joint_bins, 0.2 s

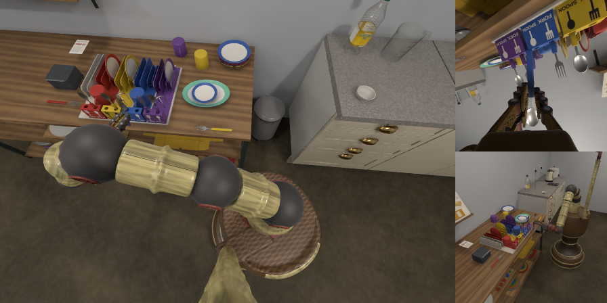R joints -55 51 7 83 -77 93 -20, 605 362 186, 68 -73 -10, 72 63 29, 13. Torso joints 126. Base. Camera 30 174 833, 36 -18 -92, -44 -90 1

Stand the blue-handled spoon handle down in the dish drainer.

136 124 130 135 102 117 111 0 128 128 128 128
